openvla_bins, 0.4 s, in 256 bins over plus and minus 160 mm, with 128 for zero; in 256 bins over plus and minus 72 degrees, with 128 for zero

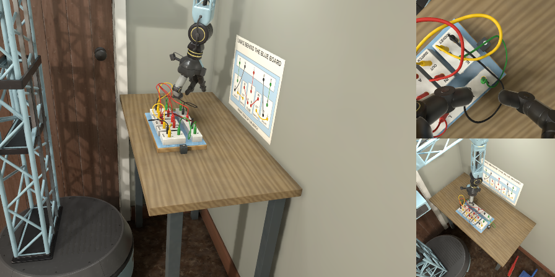R -104 -182 1477, -27 80 53, 48 -37 80, 35, tips 0 -30 158, 30 124 158, 0 28 160, -30 121 160. Camera 616, 8 -89 -44

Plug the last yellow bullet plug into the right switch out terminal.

143 78 106 121 152 115 59 128 128 128 128 128 128 128 128 128 128 127 129
